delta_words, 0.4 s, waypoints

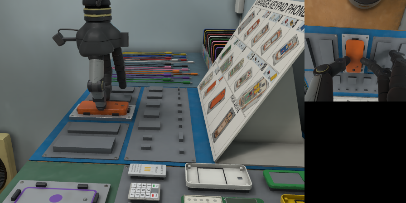R -115 253 697, 1 100 0, 6 0 100, 28, tips 0 -26 175, 30 104 172, 0 25 177, -30 105 171. Camera 293, 0 35 94, 100 0 0

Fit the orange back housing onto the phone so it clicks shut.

R up 1 tipaway 1 open 11t500494502i500521486m500505502r500519486
